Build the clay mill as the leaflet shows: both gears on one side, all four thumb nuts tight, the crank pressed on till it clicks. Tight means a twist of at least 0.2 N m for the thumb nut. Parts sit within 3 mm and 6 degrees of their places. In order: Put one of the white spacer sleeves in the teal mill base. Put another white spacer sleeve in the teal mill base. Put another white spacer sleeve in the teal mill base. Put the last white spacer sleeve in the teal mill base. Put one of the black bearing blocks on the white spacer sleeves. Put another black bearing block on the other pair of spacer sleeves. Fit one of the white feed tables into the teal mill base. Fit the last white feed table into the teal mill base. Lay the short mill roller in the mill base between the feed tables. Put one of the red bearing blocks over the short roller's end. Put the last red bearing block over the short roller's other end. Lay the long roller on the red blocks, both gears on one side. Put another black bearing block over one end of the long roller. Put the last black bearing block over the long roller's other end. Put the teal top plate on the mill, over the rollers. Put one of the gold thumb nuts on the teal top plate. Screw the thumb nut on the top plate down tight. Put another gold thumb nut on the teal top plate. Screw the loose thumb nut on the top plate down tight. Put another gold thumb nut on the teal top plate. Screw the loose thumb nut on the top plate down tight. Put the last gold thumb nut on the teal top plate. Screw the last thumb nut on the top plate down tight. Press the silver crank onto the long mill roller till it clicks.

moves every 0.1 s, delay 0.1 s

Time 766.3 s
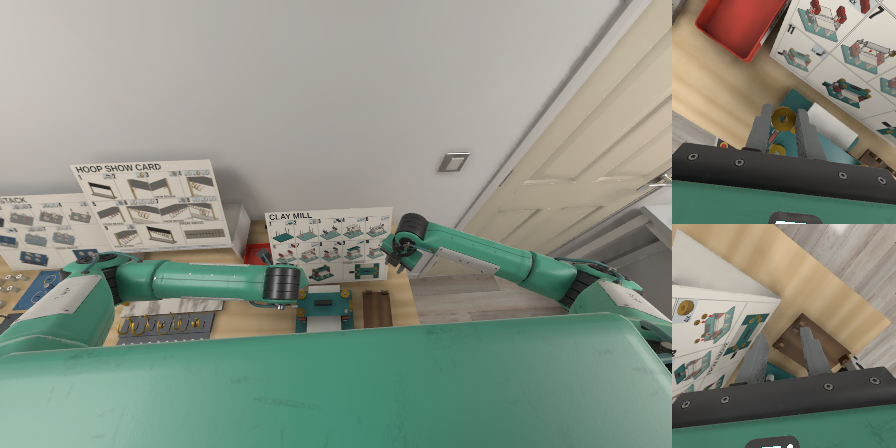C554 R544677331500600500574500433037e626614288 L464668309484594531589500546026e381612298

L558506480500506500500e570483554
L557508479499506500500e571487542
L556509479499507500500e571491530
L554510480500507500500e566498518
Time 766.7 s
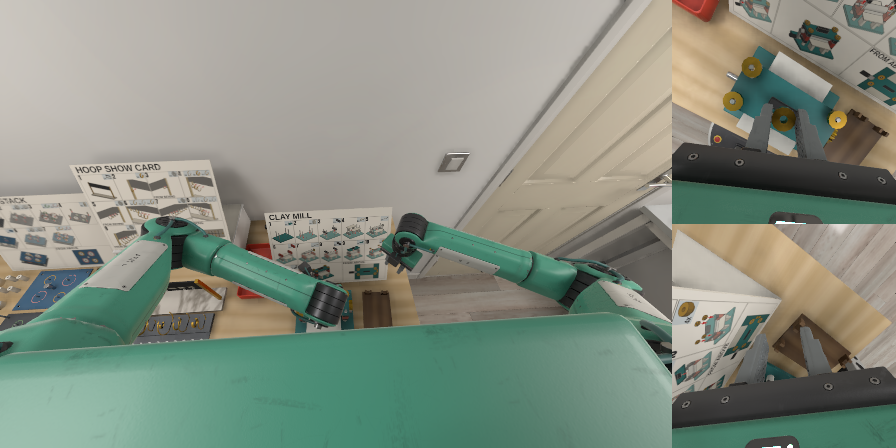C554 R544677331500600500574500433037e625614287 L492672300487594533593501536026e411608316

L544508483500505499500e551504506
L532506487500504499500
L516502493
L504500497
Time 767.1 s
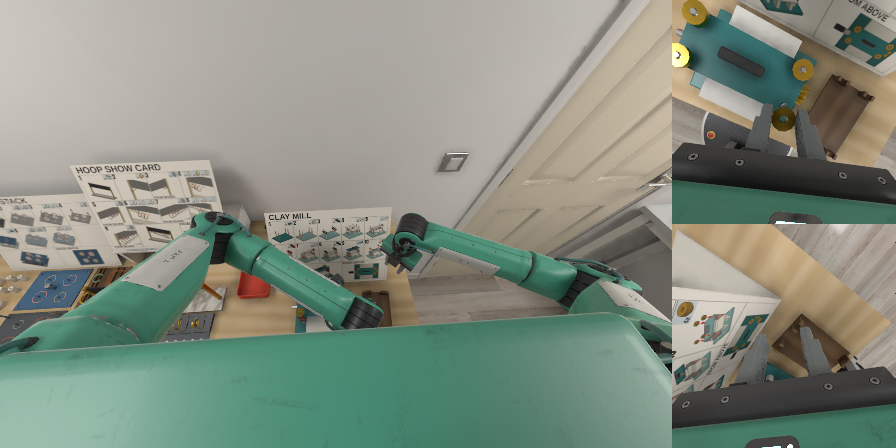C554 R543677331500600500574500433037e625614287 L503675296489594533595500531026e427610318

hold
hold
hold
hold
